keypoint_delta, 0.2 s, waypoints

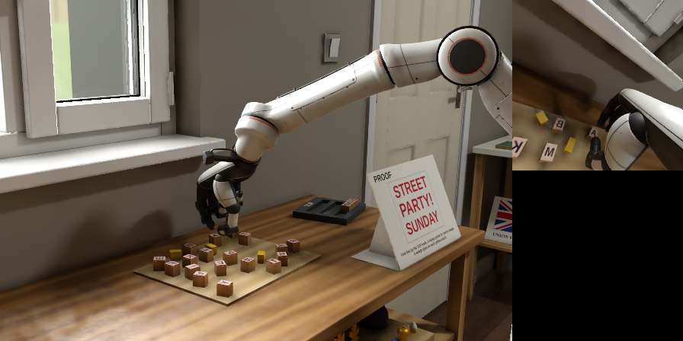R -82 431 1311, 1 100 0, -58 0 82, 12, tips 24 42 155, 25 90 156, 9 62 105, -14 57 94, -30 56 84. Base. Camera 1218, 0 21 98, 100 -1 0

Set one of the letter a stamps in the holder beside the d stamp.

R498509501495500503500500496t500500500i500500501m500500500r500500500l500500500 B500500500
